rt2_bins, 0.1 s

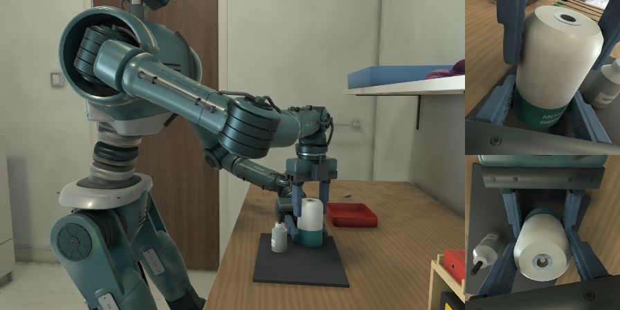R 445 -35 870, 0 0 -100, 88 48 0, 57. L 445 -35 811, 24 -91 -34, -97 -25 0, 59. Base. Camera 376 -945 1129, -12 98 -14, 99 12 0

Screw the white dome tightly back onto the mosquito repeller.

0 128 128 129 127 126 128 57 128 128 128 128 128 128 69 128 128 128
